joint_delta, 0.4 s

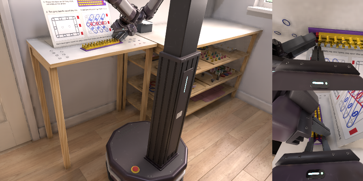R joints 28 14 -1 18 -77 -19 131, 431 -121 820, 1 82 -57, 100 0 1, 27. L joints 18 -6 -78 55 38 -48 47, 459 -99 837, 67 -1 -75, 1 100 0, 1. Torso joints 923. Base. Camera -565 760 1216, 58 -63 -51, -71 -70 7

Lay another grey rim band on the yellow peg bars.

R496497494497518495494501 L500499502499497504503508 T499 B500500500
